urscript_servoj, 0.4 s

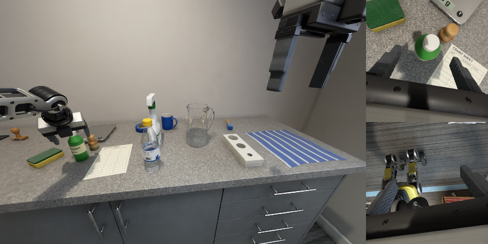R joints 12 140 23 98 -31 110 -155, 264 -305 647, 0 0 -100, 0 -100 0, 110. L joints 114 22 -123 59 -85 60 -127, 685 228 417, 54 15 -83, 27 -96 0, 86. Torso joints 373. Base. Head -21 23. Camera 127 -33 666, 86 -33 -39, -36 -93 0
servoj([0.2149, 2.4463, 0.4099, 1.7116, -0.5460, 1.9120, -2.7111]) # right
rq_move(0) # right
servoj([1.9897, 0.3800, -2.1507, 1.0233, -1.4875, 1.0496, -2.2183]) # left
rq_move(56) # left
set_torso([0.373])
set_base([0.000, 0.000, 0.0000])
set_head([-0.3656, 0.4009])

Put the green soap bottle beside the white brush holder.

servoj([0.2148, 2.4477, 0.4108, 1.7070, -0.5450, 1.9155, -2.7125]) # right
servoj([1.8807, 0.3309, -2.1502, 0.8770, -1.4820, 0.9861, -2.2832]) # left
set_torso([0.372])
